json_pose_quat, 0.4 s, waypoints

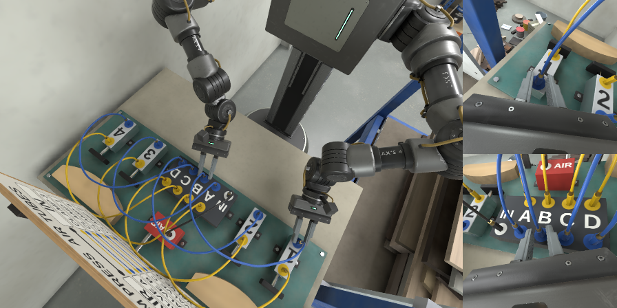R 688 -17 80, 73 29 -61, 37 -93 0, 24. L 676 329 80, 79 31 -53, 37 -93 0, 24. Base. Camera 865 160 768, -37 -20 -91, -59 80 7
{"right": {"position": [0.688, -0.017, 0.080], "rotation": [0.082, -0.882, -0.169, -0.432], "gripper": 0.024}, "left": {"position": [0.676, 0.329, 0.080], "rotation": [0.091, -0.858, -0.166, -0.477], "gripper": 0.024}, "base": [0.000, 0.000, 0.000]}

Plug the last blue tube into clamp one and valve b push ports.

{"right": {"position": [0.679, -0.021, 0.083], "rotation": [0.083, -0.882, -0.169, -0.432]}, "left": {"position": [0.651, 0.320, 0.083], "rotation": [0.091, -0.859, -0.166, -0.476]}}
